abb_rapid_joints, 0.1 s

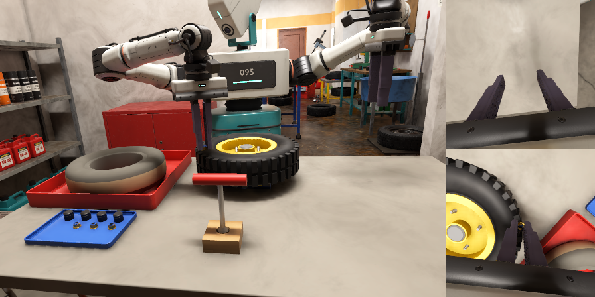R joints 106 38 -90 99 103 -98 -134, 458 -169 993, 0 -1 -100, 25 -97 1, 12. L joints 127 47 -107 88 -66 101 -64, 468 283 1078, 0 0 -100, -97 25 0, 62. Torso joints 314. Base. Camera 1179 -168 1197, -95 6 -29, 8 99 -6
T_ROB_R: MoveAbsJ [105.8,38.4,-90.3,98.5,103.4,-97.7,-133.6], vmax, fine, tool0;
T_ROB_R: g_MoveTo 12.1;
T_ROB_L: MoveAbsJ [127.3,47.2,-107.4,88.5,-65.5,101.5,-64.4], vmax, fine, tool0;
T_ROB_L: g_MoveTo 61.6;
Set_torso [313.9];
Set_base [0.0,0.0,0.0];

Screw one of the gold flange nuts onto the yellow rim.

T_ROB_R: MoveAbsJ [104.8,32.5,-88.5,98.9,103.9,-97.1,-147.2], vmax, fine, tool0;
T_ROB_R: g_MoveTo 8.6;
Set_base [0.1,0.0,0.0];
